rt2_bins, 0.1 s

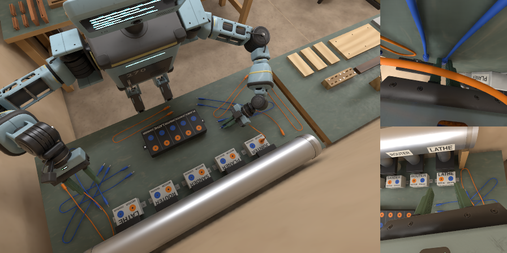R 528 -355 290, 61 10 -78, 16 -99 0, 46. L 465 263 15, -4 -78 -62, 100 -5 0, 11. Base. Camera 725 -95 935, -34 19 -92, 45 89 2

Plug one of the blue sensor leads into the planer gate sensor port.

0 128 128 128 128 128 128 148 128 128 128 128 128 128 255 128 128 128
